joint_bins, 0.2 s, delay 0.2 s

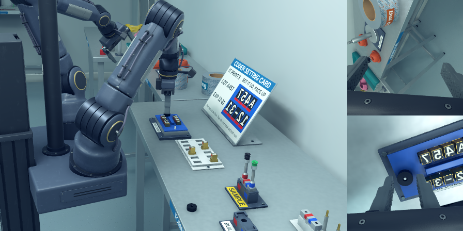R joints -29 42 16 94 -29 63 -93, 396 60 57, 0 0 -100, -44 -90 0, 33. L joints 40 -27 17 127 -33 29 100, 349 409 208, 58 41 -71, -74 -11 -66, 110. Torso joints 479. Base. Camera -262 -1289 602, 42 83 -36, 90 -44 4

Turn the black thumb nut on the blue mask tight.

141 133 148 128 113 134 46 77 128 128 128 128 128 128 128 255 128 128 128 128
